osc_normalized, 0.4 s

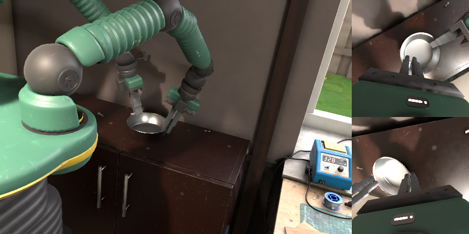R 566 -240 30, -10 33 -94, 24 -91 -35, 7. L 548 -128 73, 22 -17 -96, -60 -80 0, 10. Base. Camera -467 -678 651, 83 33 -45, 42 -90 11

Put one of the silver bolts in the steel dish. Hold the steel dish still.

[-0.001, -0.003, 0.001, 0.001, -0.006, -0.001, 0.91, -0.134, -0.221, -0.202, -0.010, -0.018, -0.180, 0.85, 0.000, 0.000, 0.000]
